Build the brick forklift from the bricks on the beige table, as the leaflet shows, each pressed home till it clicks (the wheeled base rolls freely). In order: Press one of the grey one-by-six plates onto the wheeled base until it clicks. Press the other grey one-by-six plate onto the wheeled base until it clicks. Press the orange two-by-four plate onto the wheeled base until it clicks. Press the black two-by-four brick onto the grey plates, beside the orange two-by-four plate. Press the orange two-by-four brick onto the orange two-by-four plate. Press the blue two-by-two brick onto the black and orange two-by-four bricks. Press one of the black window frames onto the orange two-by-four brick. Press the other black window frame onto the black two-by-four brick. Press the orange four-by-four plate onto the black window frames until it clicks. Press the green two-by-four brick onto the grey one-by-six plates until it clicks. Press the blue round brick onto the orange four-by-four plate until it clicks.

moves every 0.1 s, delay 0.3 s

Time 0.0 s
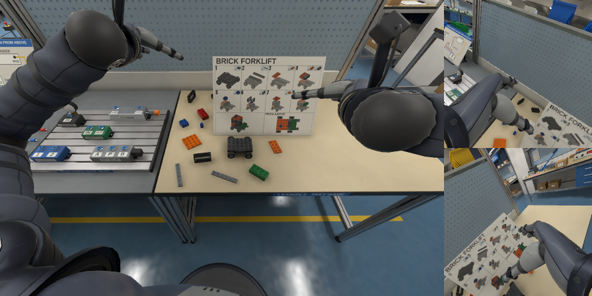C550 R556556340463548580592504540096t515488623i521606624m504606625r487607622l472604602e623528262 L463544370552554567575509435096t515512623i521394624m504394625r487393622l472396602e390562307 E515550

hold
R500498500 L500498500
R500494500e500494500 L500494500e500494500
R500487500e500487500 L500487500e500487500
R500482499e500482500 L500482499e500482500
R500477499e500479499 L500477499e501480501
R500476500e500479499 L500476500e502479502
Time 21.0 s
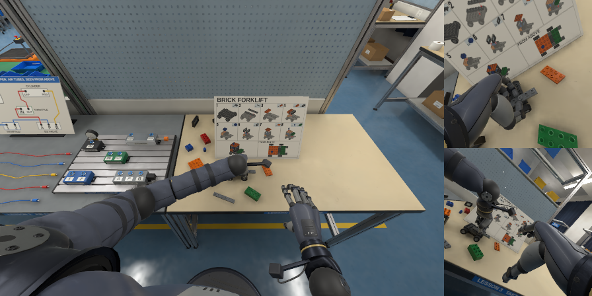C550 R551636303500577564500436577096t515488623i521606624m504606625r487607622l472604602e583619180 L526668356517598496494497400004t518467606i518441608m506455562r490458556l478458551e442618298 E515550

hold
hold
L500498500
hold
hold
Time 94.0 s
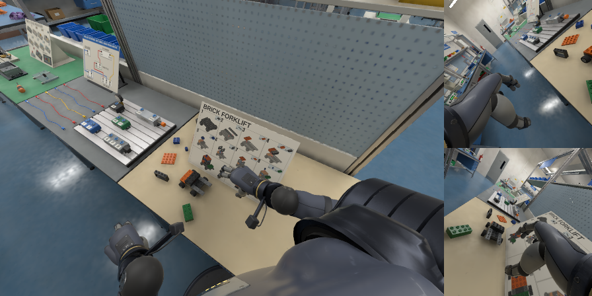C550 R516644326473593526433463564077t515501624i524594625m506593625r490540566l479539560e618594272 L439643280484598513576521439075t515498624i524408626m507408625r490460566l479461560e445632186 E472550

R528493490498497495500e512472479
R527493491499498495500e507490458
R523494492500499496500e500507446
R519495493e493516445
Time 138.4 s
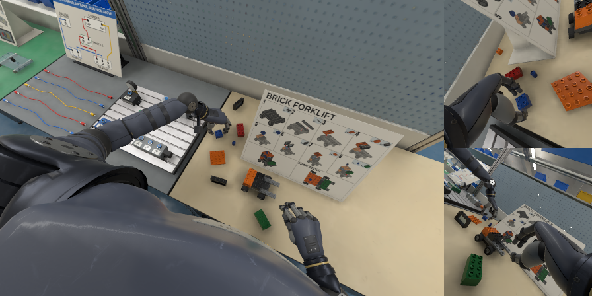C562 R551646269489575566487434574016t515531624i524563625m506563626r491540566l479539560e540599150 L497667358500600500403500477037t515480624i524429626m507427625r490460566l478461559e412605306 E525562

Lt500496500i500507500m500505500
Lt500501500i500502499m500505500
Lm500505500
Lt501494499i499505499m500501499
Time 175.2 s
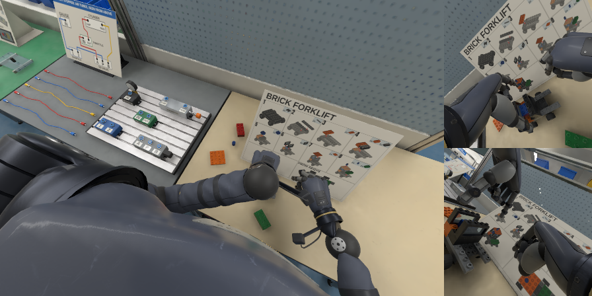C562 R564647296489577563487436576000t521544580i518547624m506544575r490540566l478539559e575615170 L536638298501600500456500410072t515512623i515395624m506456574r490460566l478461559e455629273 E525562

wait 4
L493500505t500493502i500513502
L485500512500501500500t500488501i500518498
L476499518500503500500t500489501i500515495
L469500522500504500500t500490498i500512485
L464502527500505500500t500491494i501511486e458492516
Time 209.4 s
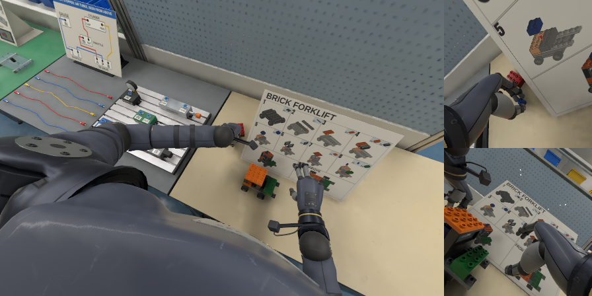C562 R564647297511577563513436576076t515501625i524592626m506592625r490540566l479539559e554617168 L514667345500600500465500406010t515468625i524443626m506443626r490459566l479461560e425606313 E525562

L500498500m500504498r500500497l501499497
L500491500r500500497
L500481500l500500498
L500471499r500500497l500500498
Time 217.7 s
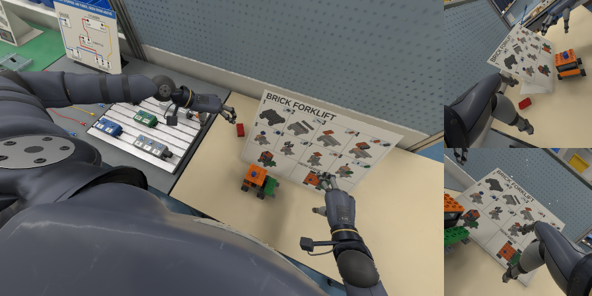C562 R579643283510585552515447583096t515488623i524606624m506606625r490540566l479539559e575605158 L497630344525597502404526492096t515512623i523397625m506394626r490460566l479461560e392565315 E525562

hold
hold
hold
hold
L499500500
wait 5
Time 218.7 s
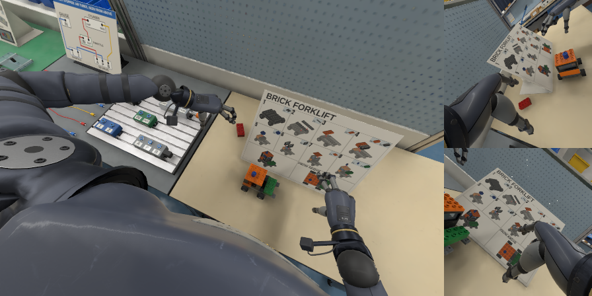C562 R579643283510585552515447583096t515488623i524606624m506606625r490540566l479539559e575605158 L497630344525597502404526492096t515512623i523397625m506394626r490460566l479461560e392565315 E525562

hold
hold
hold
hold
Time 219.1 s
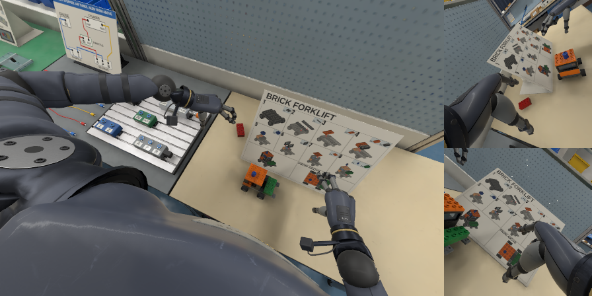C562 R579643283510585552515447583096t515488623i524606624m506606625r490540566l479539559e575605158 L497630344525597502404526492096t515512623i523397625m506394626r490460566l479461560e392565315 E525562

done
